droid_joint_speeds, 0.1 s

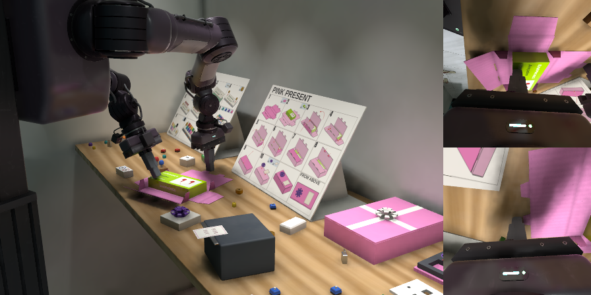R joints 85 3 -120 55 -60 9 61, 576 -47 792, 6 0 -100, -100 8 -6, 0. L joints 87 33 -121 115 -31 -11 65, 366 -10 826, 5 -48 -87, 99 -7 10, 0. Torso joints 738. Base. Camera -580 -913 1265, 79 56 -27, 57 -82 -2

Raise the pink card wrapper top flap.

[0.16, -0.04, -0.29, 0.23, 0.21, 0.16, 0.13, 1.00, 0.00, 0.01, 0.00, 0.01, 0.00, 0.00, 0.00, 1.00, 0.000, 0.000, 0.000, 0.00]
